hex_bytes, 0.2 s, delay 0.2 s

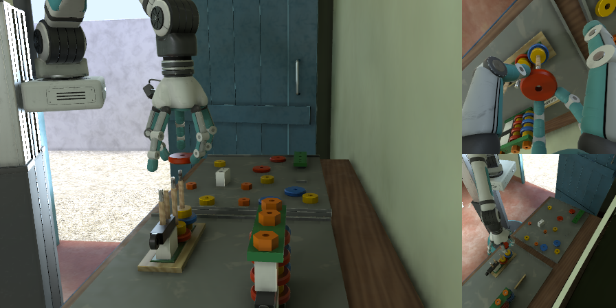R -99 178 815, 0 100 0, 99 0 -16, 52, tips 0 -34 146, 90 -29 145, 20 27 146, -20 28 146, -90 -29 145. Base. Camera 358, -1 22 98, 100 3 0

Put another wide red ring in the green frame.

7957E982D7F57F27E0C43800800800800800800800800800800800800800800800800800800
